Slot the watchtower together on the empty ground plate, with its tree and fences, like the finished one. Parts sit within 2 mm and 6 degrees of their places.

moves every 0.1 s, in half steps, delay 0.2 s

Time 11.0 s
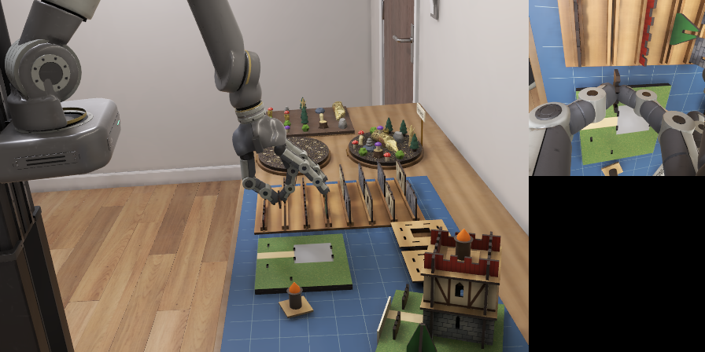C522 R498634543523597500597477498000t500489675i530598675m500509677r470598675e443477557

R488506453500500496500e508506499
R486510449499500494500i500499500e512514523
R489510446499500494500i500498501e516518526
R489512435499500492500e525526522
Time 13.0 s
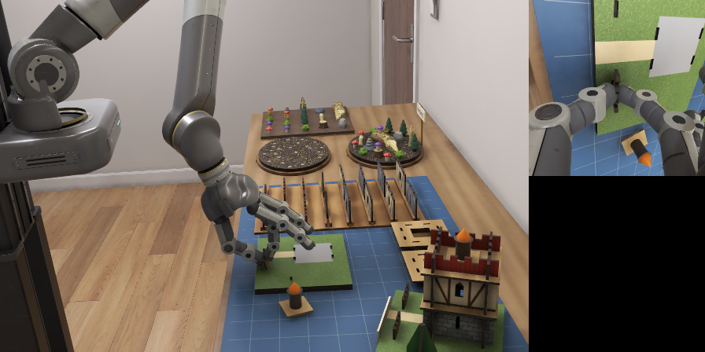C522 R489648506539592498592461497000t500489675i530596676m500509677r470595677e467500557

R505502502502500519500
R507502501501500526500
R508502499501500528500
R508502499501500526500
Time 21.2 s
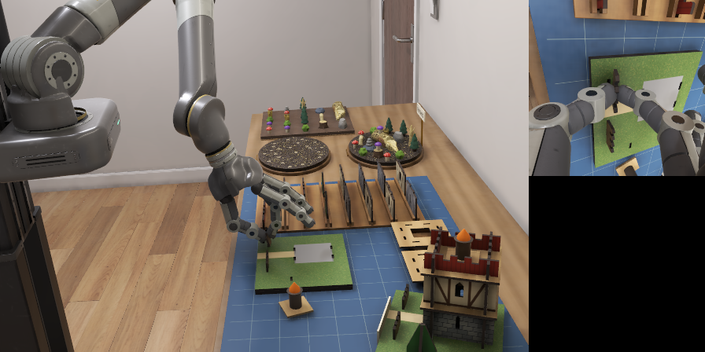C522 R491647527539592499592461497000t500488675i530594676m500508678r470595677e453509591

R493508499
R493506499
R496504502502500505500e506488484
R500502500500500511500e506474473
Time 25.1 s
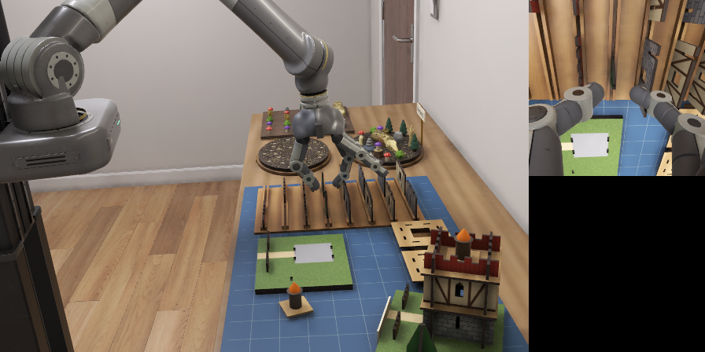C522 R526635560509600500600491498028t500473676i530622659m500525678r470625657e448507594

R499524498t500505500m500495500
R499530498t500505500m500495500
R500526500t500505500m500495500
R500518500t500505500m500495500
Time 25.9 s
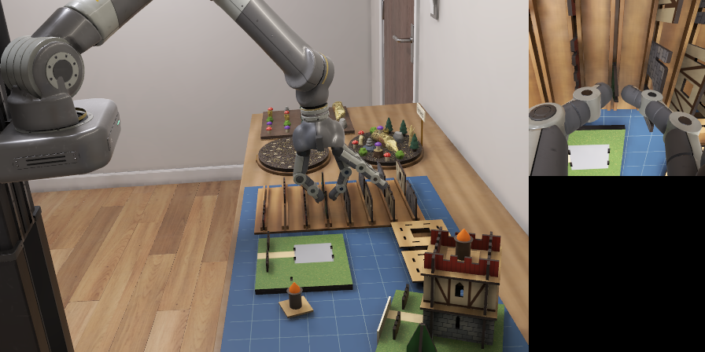C522 R526642560508600500600492498008t500483676i530621660m500515678r470625657e451511594

Rt500505500m500495500
Rt500503498i500503497m500494497
Rt500511495i500500499m500482491r500494505
Rt500518490i500497503m500471483r500493506
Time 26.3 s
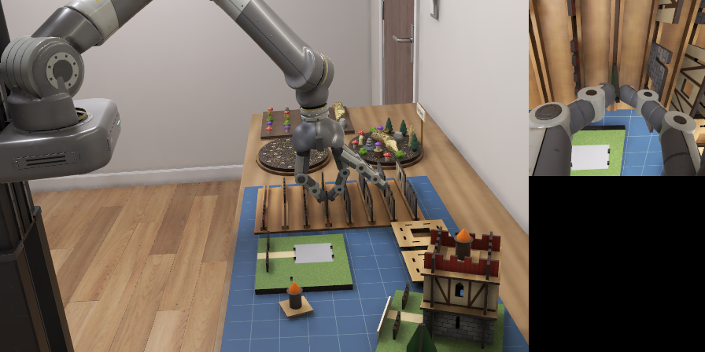C522 R525642560509600500600491498001t500487676i530621660m500511679r470625657e451511594

R499498498t500520489i500494505m500469482r500493506
R499484498t500520490i500493505r500492506
R497468493499500498500i500493505r500492506
R485464467499500494500i500494504r500492506e483466490
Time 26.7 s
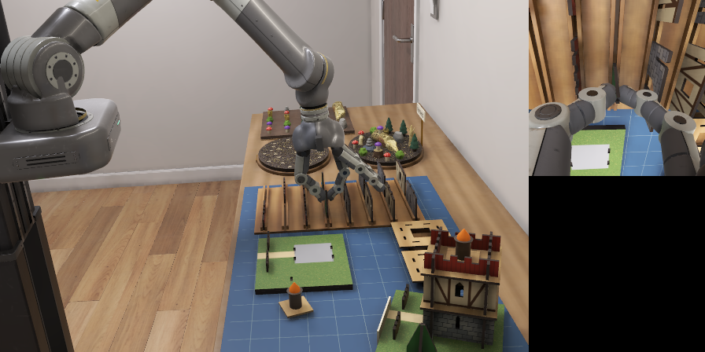C522 R525642559508600500600491498000t500489675i530616664m500509677r470618663e451511594

R474468441500500489500i500494504r500492505e486456478
R468478422501500487500i500494504r500492505e494450461
R464486413501500487500i500494503r500492505e502450449
R460492408499502487500r500492505e507452442
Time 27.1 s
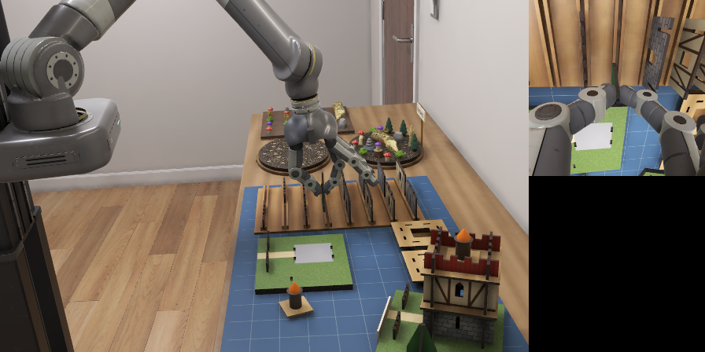C522 R522634550515599500599485498000t500489675i530608670m500509677r470608669e448503591

R460494408499502487500i500497501r500493504e511456436
R462496409499500487500i500495503r500496502e515464434
R462500409498500486500i500494503e518476437
R462504409498500486500r500498500e524488446
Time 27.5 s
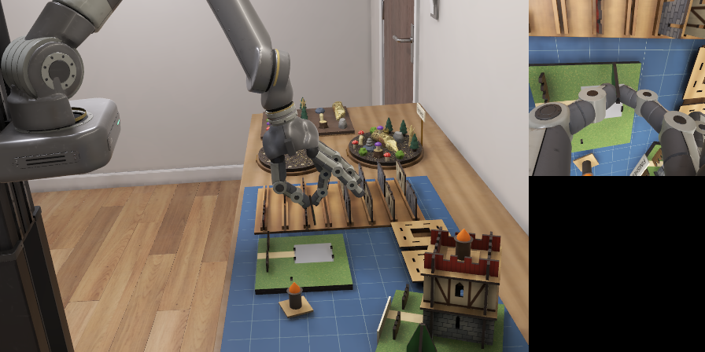C522 R514633530525597500597475497000t500489675i530603673m500509677r470600675e449492578

R461506410499500487500e531504456
R463508411501500487500i500497501r500497501e539516459
R464512413500500485500
R468516422499500487500
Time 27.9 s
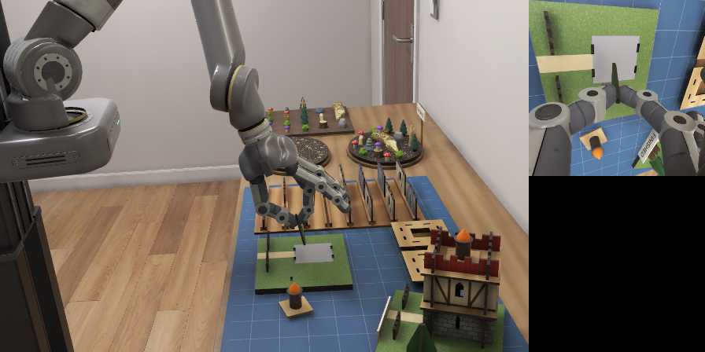C522 R506633510535594499594465497000t500489675i530597676m500509677r470597675e455489566

R474520437498498490500
R484522459499498492500
R490522478
R494516492499500498500
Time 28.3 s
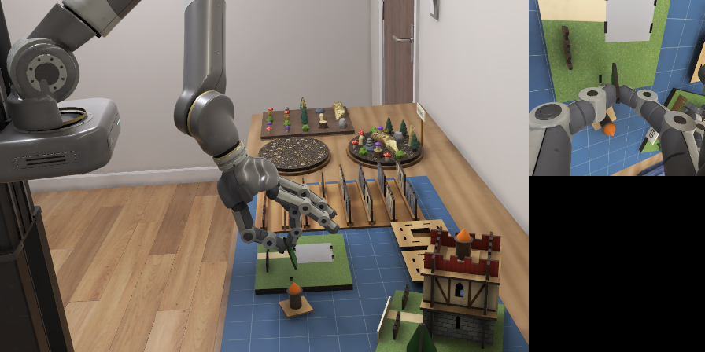C522 R499637494544590499590456498000t500489675i530595676m500509677r470595676e465496557

R497508499
R498504501
hold
hold
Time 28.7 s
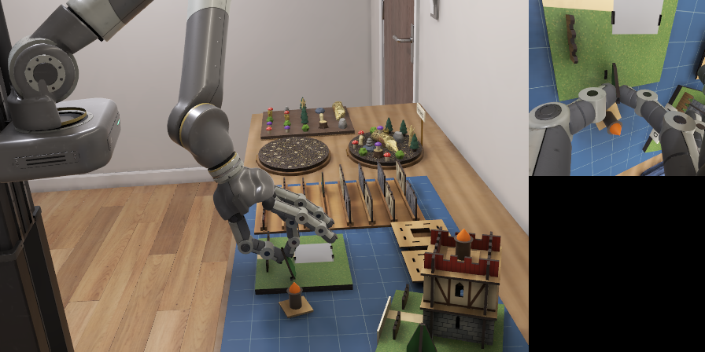C522 R499640492545589499589455498000t500489675i530595676m500509677r470595676e469501554

hold
R496504502500502500500
R492510501501502502500
R491510500
R493506499
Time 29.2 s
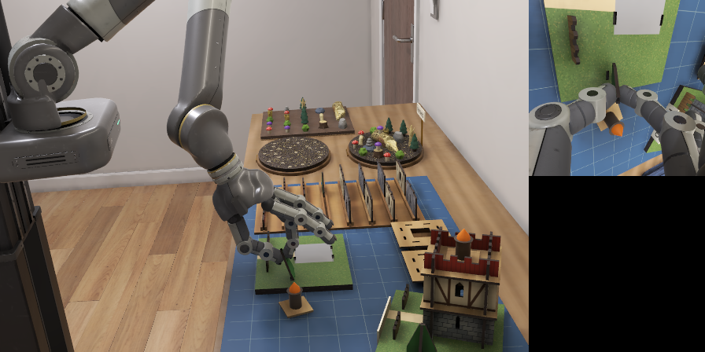C522 R498641493545589498589455497000t500489675i530595676m500509677r470595676e470501555

R498504501501500506500
R505500502501500513500
R513498501502500523500
R520500500501500532500
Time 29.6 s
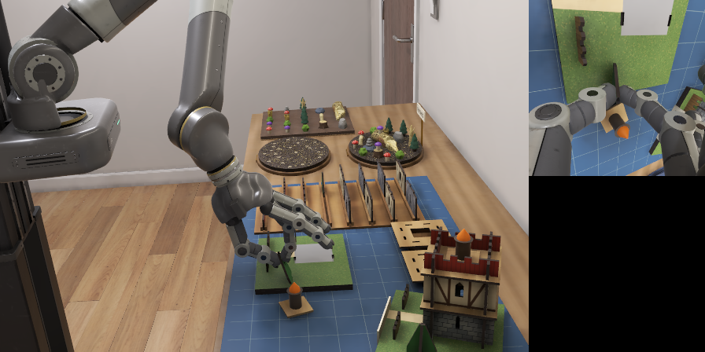C522 R497642492543590499590457497000t500489675i530595676m500509677r470595676e470502555

R523500498501500537500e498502510
R523502498500500535500e509522520
R516504497500500524500e513526519
R508506499499500513500e511522510
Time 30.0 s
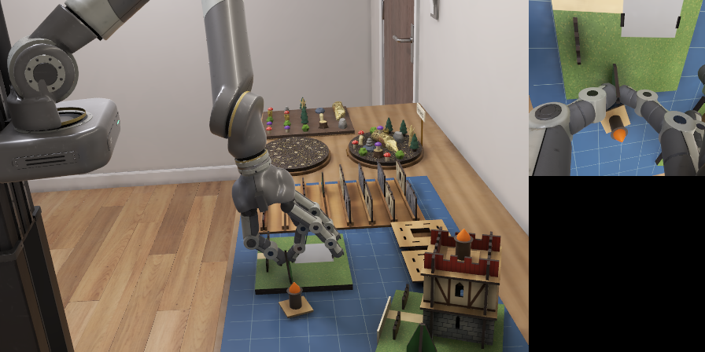C522 R501642493520598500598480497000t500489675i530595676m500509677r470595676e468499555

R502506499501500506500
hold
hold
R500502500t500514493m500476488
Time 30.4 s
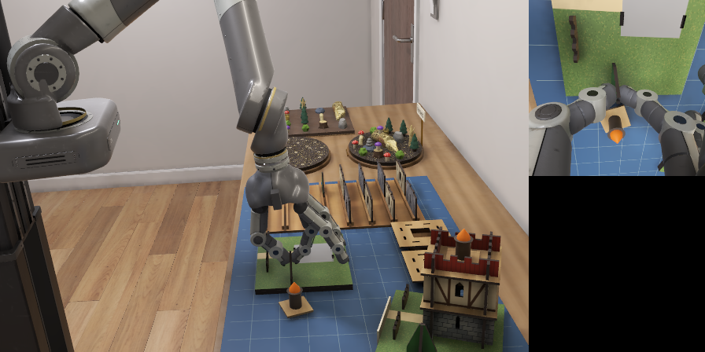C522 R502642492510599499599490497000t500489675i530595676m500509677r470595676e470503558

R500500500t500505498m500491497
Rt500499500m500501500
R500498500t500498500m500502500
R500482500t500497500m500503500
R501464506t500496499m500503499
R506454534t500486500i500515492m500512500r500514492
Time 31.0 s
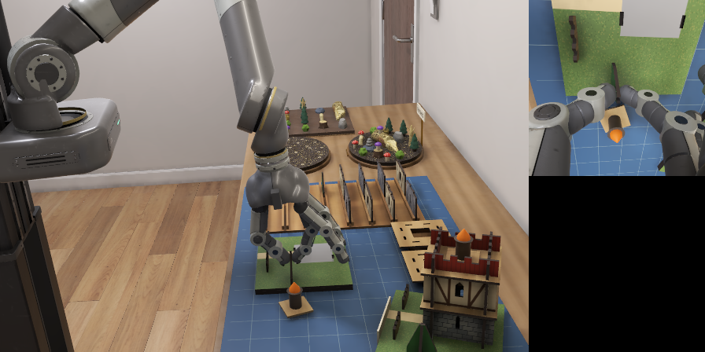C522 R502642492510599499599490497001t500487675i530595676m500512678r470595676e470503558

R515454563t500488500i500517491r500520489e457476556
R522460584499500503500t500490501i500520488r500522486
R526470598i500516489r500517488
R525478602i500513490r500511491
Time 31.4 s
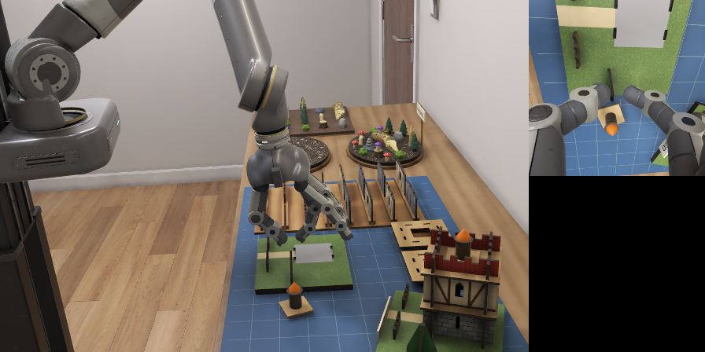C522 R504633499511599500599489496019t500478675i530605671m500520678r470606671e463497564

R526484604501498502500i500509493e455504566
R529488605e458512564
R527490606i500502498r500502498e462514558
R526494604501500502500i500501499e464514553
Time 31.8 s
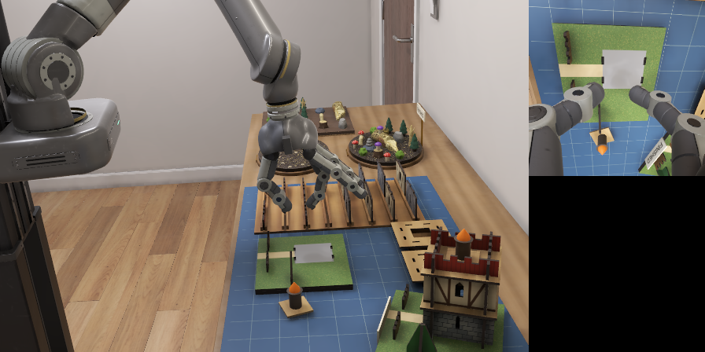C522 R508627519510600499599490496027t500474676i530621660m500524678r470622659e452496579

R526496604e466518548
R526498604e469522544
R527500606e473524543
R526504604e478528538
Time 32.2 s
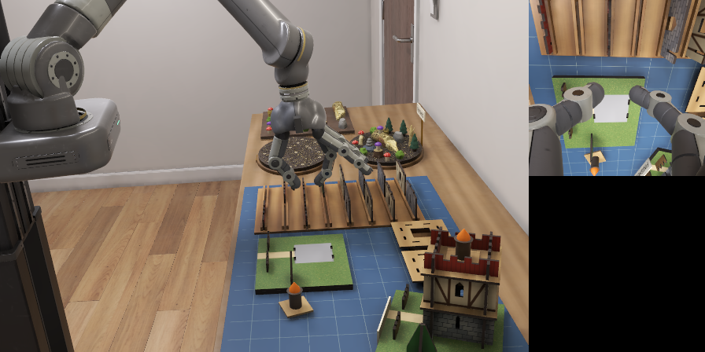C522 R515626545508600499600492497027t500474676i530624657m500524678r470624657e443500592

R526508604501498502500e481532537
R526512604e487538534
R526518600e490540531
R521524587e496540526
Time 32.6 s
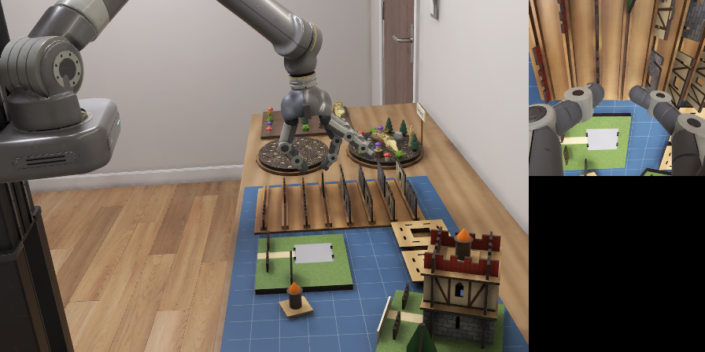C522 R520626566508600499600492497027t500474676i530625657m500524678r470624657e437506601

R517528569e500534520
R513528545e506528513
R505526522e508522508
R501518508e505512502
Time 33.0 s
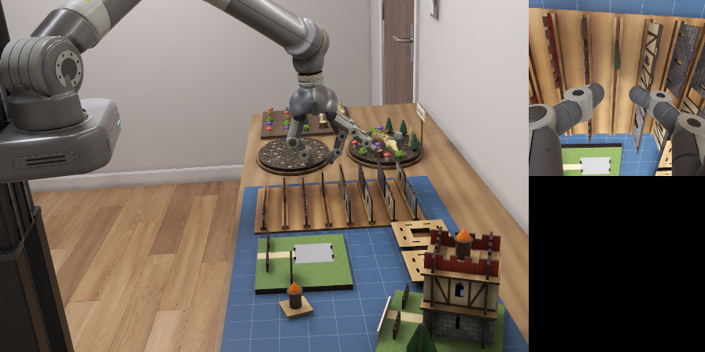C522 R526631588507600499600493497027t500474676i530625657m500524678r470624657e436515608

R500512500e504506500
Re504502498
hold
hold
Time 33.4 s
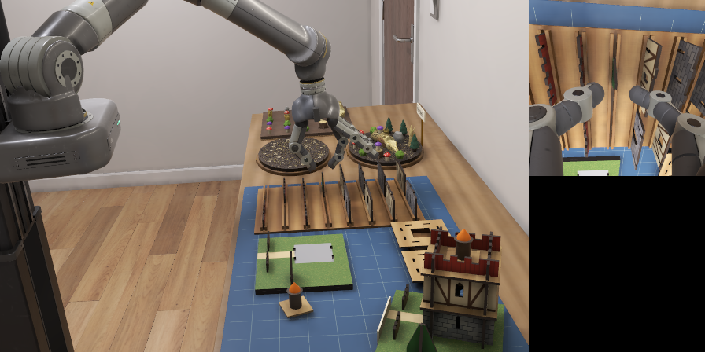C522 R526636592507600499600493497027t500474676i530625657m500524678r470624657e437519609

hold
R500510500t500504500m500495500
R500522500501500502500
R502526499t500504500m500495500
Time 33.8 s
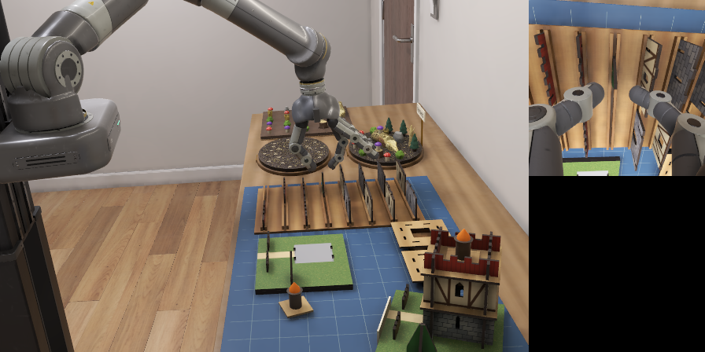C522 R526636591507600500600493497027t500474676i530625657m500524678r470624657e437518609

R501524497t500504500m500495500
R499516498t500504500m500495500
R498508501t500504500m500495500
Rt500504500m500495500
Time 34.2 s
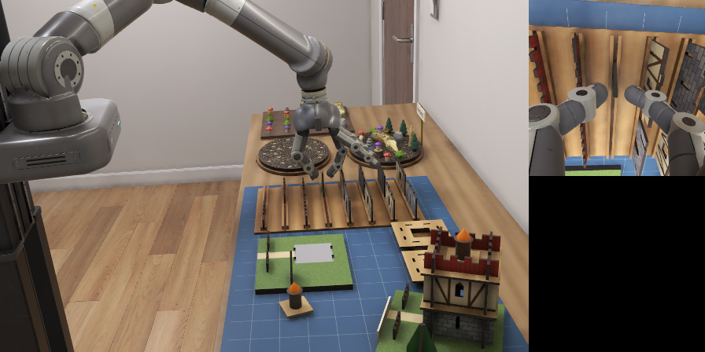C522 R526642591506600500600494497016t500478676i530625657m500518678r470624657e439521609

Rt500504500m500495500
Rt500504500m500495500
Rt500504500m500495500
Rt500504500m500495500
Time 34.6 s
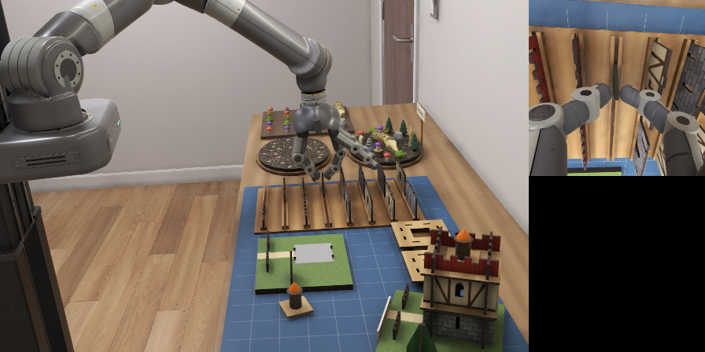C522 R526642591506600500600494497006t500483676i530625657m500512678r470624657e439522609

Rt500504500
Rt500503499i500499501m500493497r500499501
R500498500t500511495i500495504m500481490r500496504
R500484500500502500500t500518490i500493506m500470482r500493506
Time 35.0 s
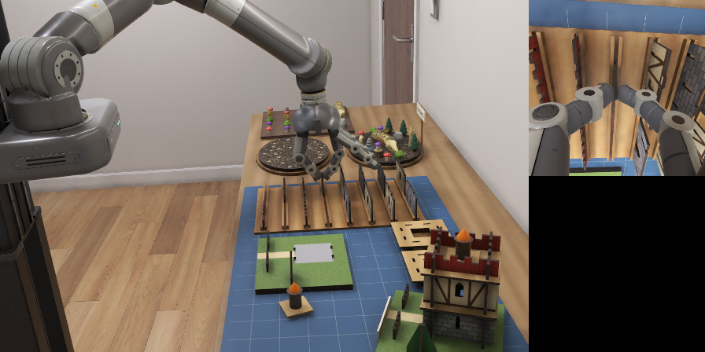C522 R526642591506600500600494497001t500485676i530625657m500510679r470624657e439522609

R499466494500506500500t500520490i500493506m500469482r500492506e487486501
R493454475499516498500t500520490i500492506m500469482r500492506
R488454453500526500500i500492506r500492506
R484456435500534500500i500492506r500492505
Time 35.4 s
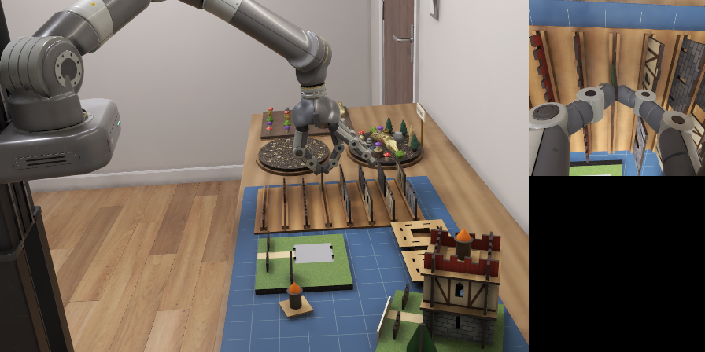C522 R526637590507600500600493494000t500487675i530618663m500508677r470617663e438520609

R481462423500536500500i500492505r500492505
R478470420500536500500i500492505r500492505e499482492
R479474417500538500500r500492505e500490496
R481476417498538501500i500493504r500492505e506492493
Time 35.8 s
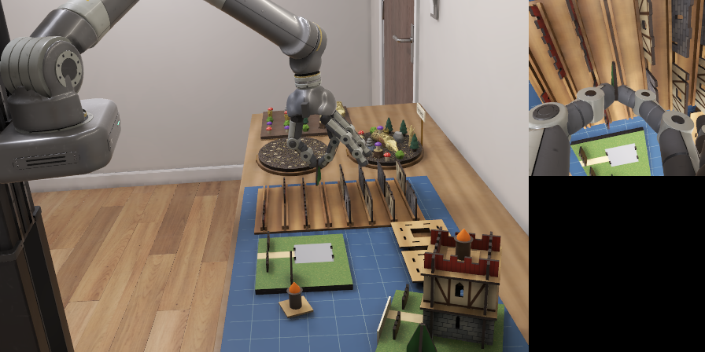C522 R523628575507600498595493469000t500487675i530608670m500508677r470608669e436513607

R478478416498536501500i500494503r500491504e509492490
R478482416498536501500e512494488
R478484416498536501500i500496502r500495502e516496486
R479484413498536501500i500496502e520498487
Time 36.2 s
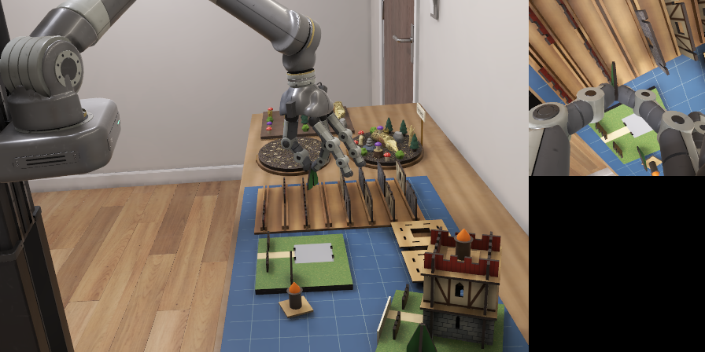C522 R518623557507600496582492443000t500487675i530601674m500508677r470598675e437511605

R479486413500536500500e524500485
R477488414500536500500
R478490416498536501500
R479492413498538501500
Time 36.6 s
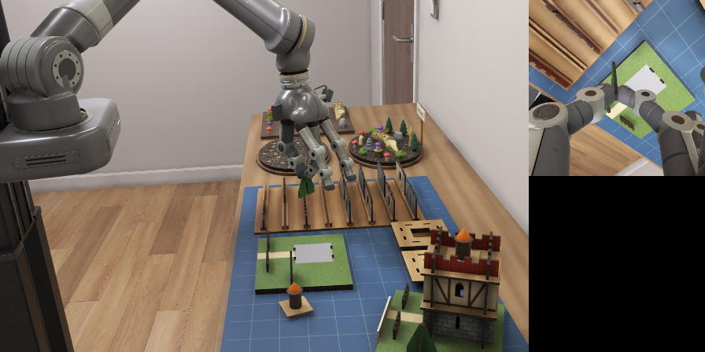C522 R513619537505600494562492422000t500487675i530597676m500508677r470595676e441510601

R479494413498536501500
R479496413497536499500e538514477
R479498413497536499500e542520475
R478504416498536501500e546520466
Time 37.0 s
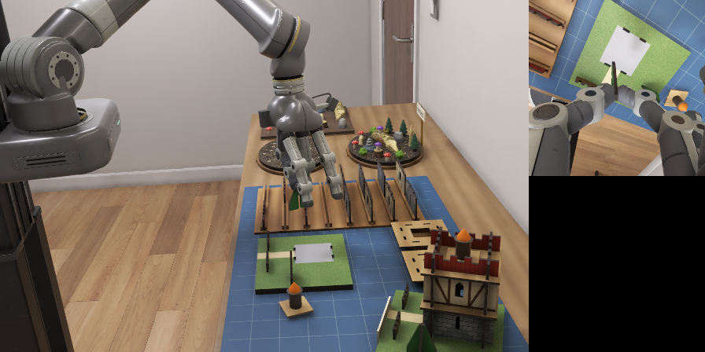C522 R509618521503600493541492409000t500487675i530596676m500508677r470595676e449510596

R479508417500536500500e547520464
R483514427500532500500
R485520441498526501500
R491522465497520499500
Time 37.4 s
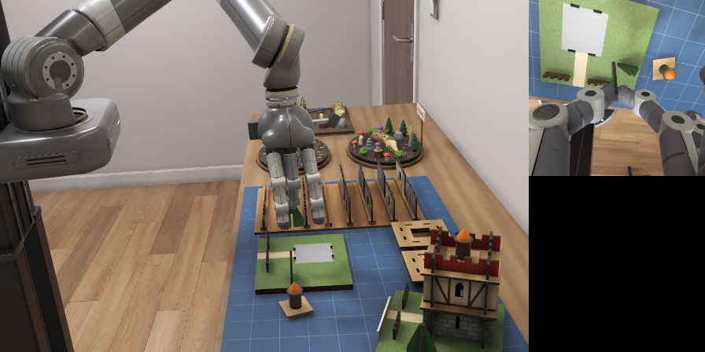C522 R504619499501600491511491401000t500487675i530596676m500508677r470595676e459514588

R495522483497512499500
R498516495500506500500
R500510500500502500500
hold
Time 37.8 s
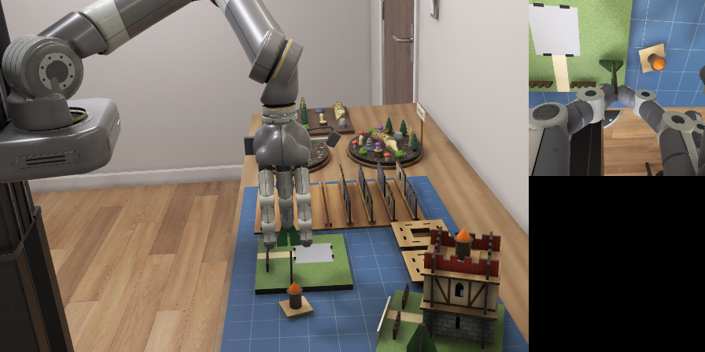C522 R502623492500600491498491400000t500487675i530596676m500508677r470595676e465519584

R500502500
hold
hold
R504504498
R505508498501500502500
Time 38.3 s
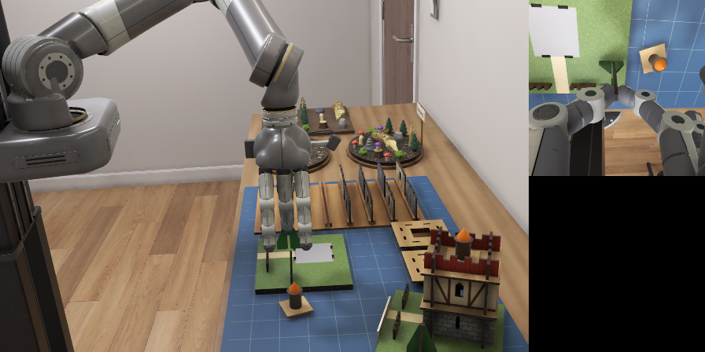C522 R502625492500600491497491400000t500487675i530596676m500508677r470595676e466520584

R504520498
R500530500
R498538501
R498544501
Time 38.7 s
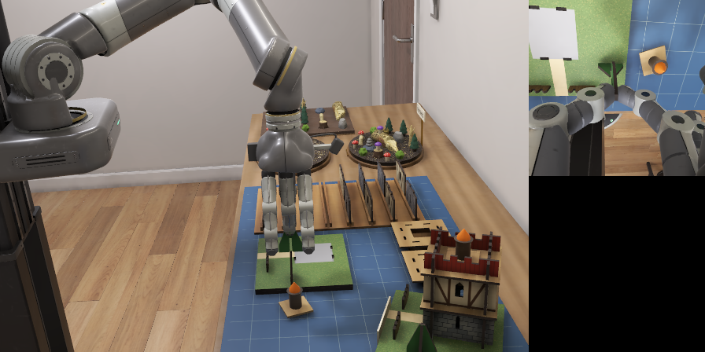C522 R503627492499600491497491400000t500487675i530596676m500508677r470595676e468522583

R498536501e508526503
R500522500e505520502
R498514501
R500510500
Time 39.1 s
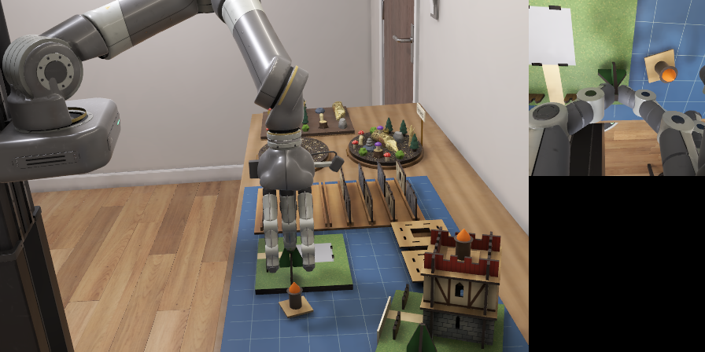C522 R503635492499600491497491400000t500487675i530596676m500508677r470595676e470527582

hold
hold
hold
R500500500t500510496m500483492
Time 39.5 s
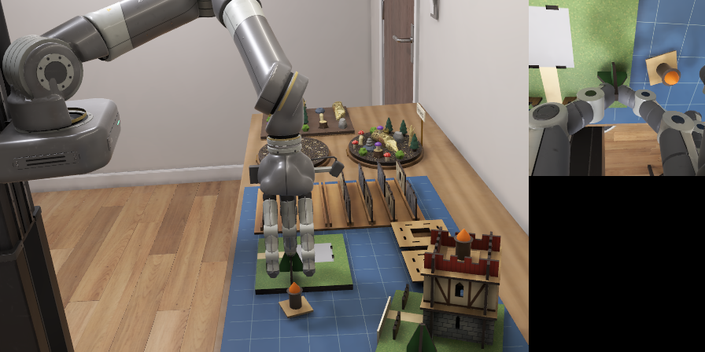C522 R503637492499600491497491400000t500487675i530596676m500508677r470595676e470528582

Rt500501500m500499500
Rt500498500m500501500
R500498500t500497500m500502500
R500492500t500496499m500503499
R500484500t500491500i500508496m500510499r500508496
R500472500t500488501i500517490m500515500r500519490
R501468502502500499500t500491501m500512501r500520489
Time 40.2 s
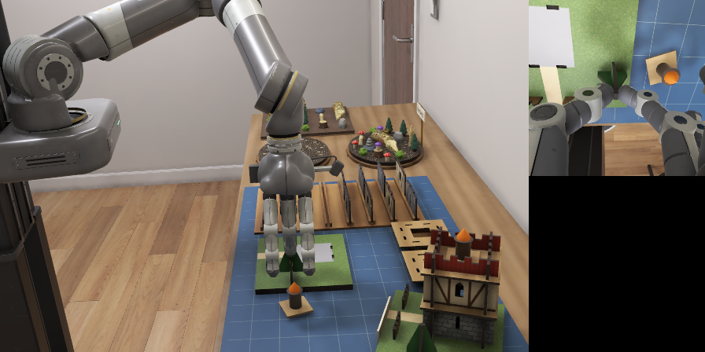C522 R503636492499600491497491400003t500485675i530596676m500511678r470595676e470528582

R499478522511500500500i500516489r500519487
R498494540517500499500i500514489r500513490
R498514529513500499500i500511491
R500526509i500507494r500505496
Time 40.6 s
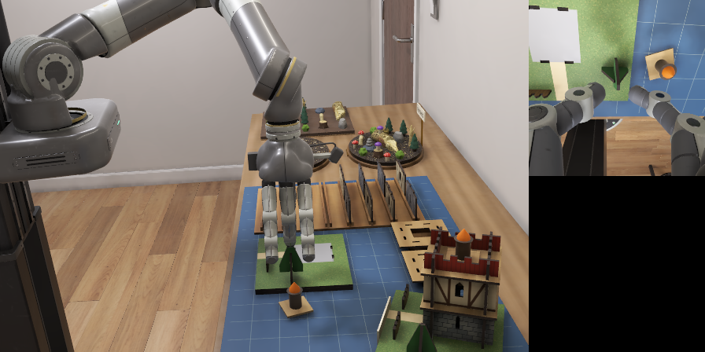C522 R503630494499600494497494400026t500474676i530613666m500524678r470615665e468522582

R500526500i500504497e510520498
R500522500r500502499e507518501
R501516502e504510500
R501512502e504508498
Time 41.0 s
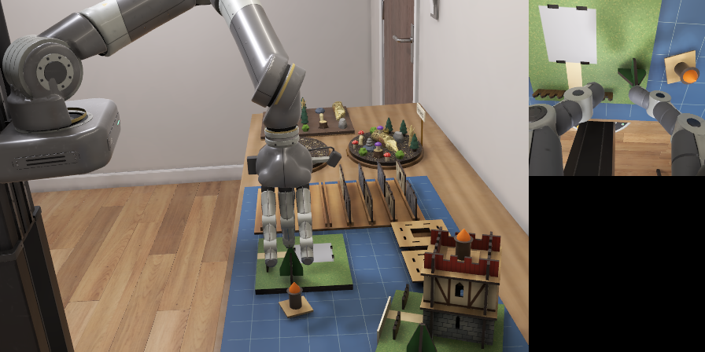C522 R502634498500600500497500400027t500474676i530623658m500524678r470623658e469522581

R501512502e504508498
Rm500502501e504506498
Rm500503502
R503504503
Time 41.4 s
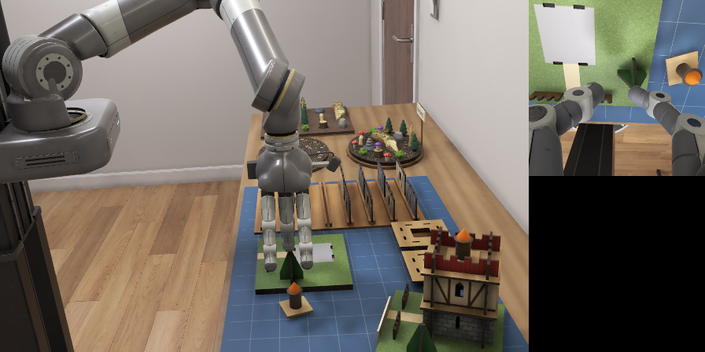C522 R502636498500600499497499400026t500474676i530625657m500523677r470624658e469524581

R503496503m500503502
R503486501m500503502
R499476498
R499472498m500499500
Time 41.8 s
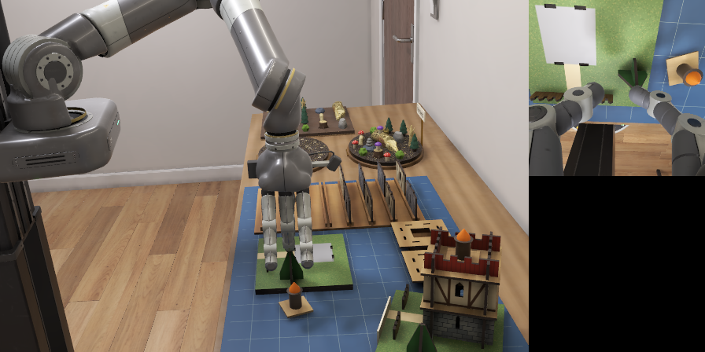C522 R502636498500600499497499400028t500474676i530625657m500525678r470624658e469523581

R500482500
hold
Rm500499499
hold
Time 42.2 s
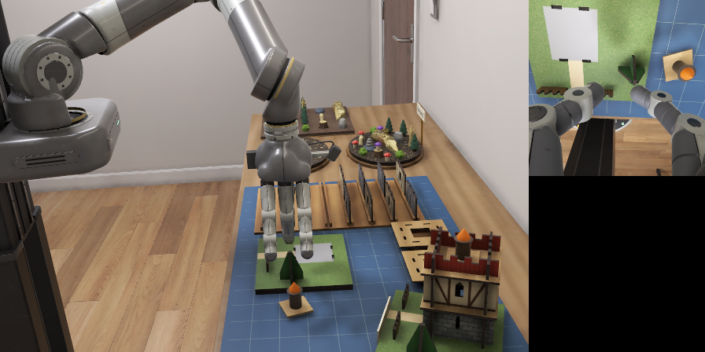C522 R502631498500600500497500400028t500474676i530625657m500525679r470624658e468520581

Rt500499500
Rt500490504i500495504m500510503r500496503
Rt500469507i500487510m500531506r500489509
Rt500448504i500476516m500544504r500477515
Rt500444497i500474515m500555497r500474514
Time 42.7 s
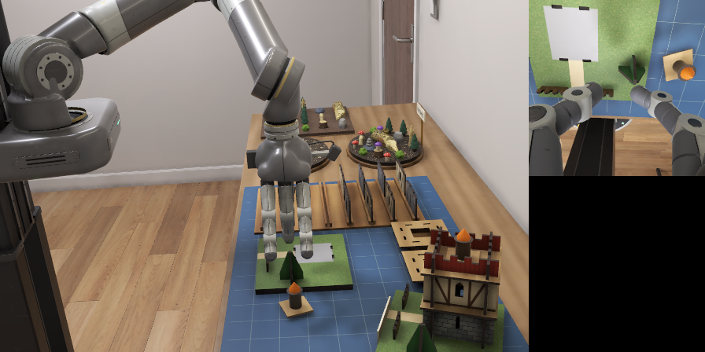C522 R502631498500600500497500400036t500470677i530622659m500529680r470621661e468520581

Rt500460495i500477512m500540494r500480510
Rt500479495m500524495
Rt500488496i500494503m500509497
Rt500493497r500499500
